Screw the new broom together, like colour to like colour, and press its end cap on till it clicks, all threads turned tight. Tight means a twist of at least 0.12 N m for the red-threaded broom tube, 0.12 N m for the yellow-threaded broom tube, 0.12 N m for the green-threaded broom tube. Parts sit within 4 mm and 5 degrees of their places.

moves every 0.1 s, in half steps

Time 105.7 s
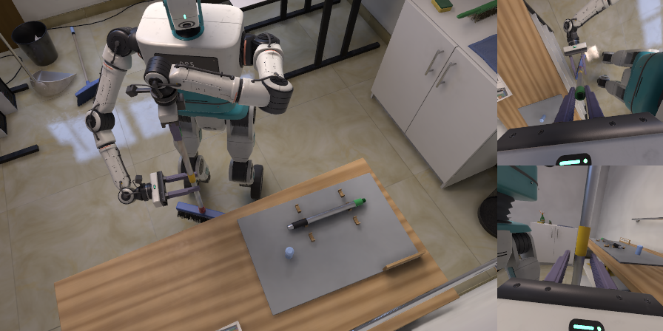C561 R447817410597500523523500403050e356778454 L442738409498600500484500599023e515692408

L500504500500480500500
L500512500498464499500
R502500501500498500500 L500520500500448497500e505492504
L502538501501448498500
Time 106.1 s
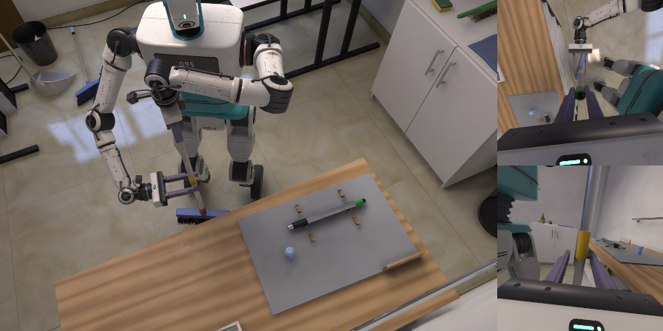C561 R447817410597500523523500403050e357778454 L442741409499600499458500591023e515692408

L500562500501458498500
R500500500 L500586500500474500500
L500602500500488500500e505546486
L499612502e499550486
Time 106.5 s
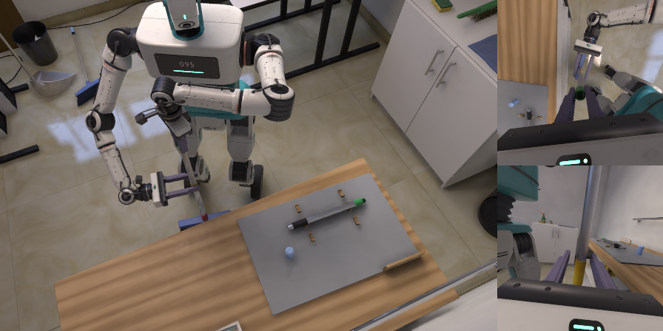C561 R447817410597500524524500403050e357778454 L442760408499600499439500579023e517699406

L499616502e498550487
L500616500
L500614500
L499612502
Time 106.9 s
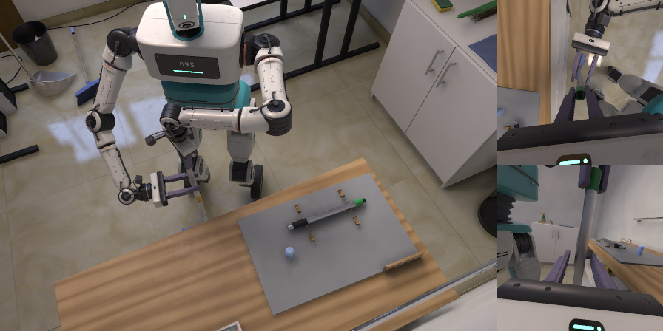C561 R447817410597500524524500403050e356778454 L441786408499600499439500579023e517712403

L499610502
L499596502501500498500e486546495
L499578502
L500554500
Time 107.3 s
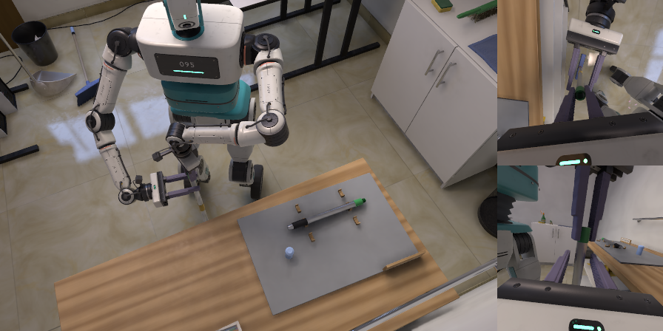C561 R447817410597500524524500403050e356778454 L441808409500600499439500580023e514723402

L500532500
L500512500
hold
L500498500
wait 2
